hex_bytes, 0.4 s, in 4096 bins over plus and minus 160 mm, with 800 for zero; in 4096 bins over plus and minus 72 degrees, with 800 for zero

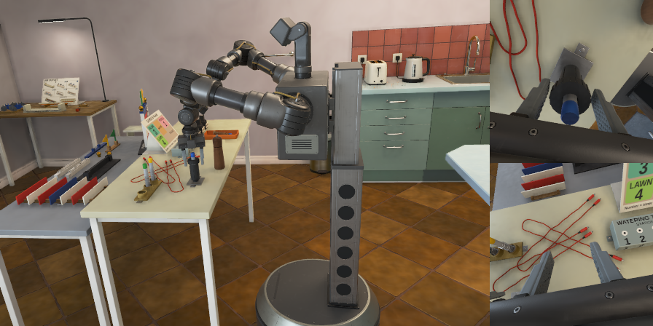R -304 458 1826, -68 73 6, 8 0 100, 54. L -255 589 1609, 0 100 0, 99 0 11, 61. Base. Camera 682, -2 35 94, 100 6 0

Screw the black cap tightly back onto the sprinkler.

80080080080080080082C8007FE8037FF8002B172E800800800
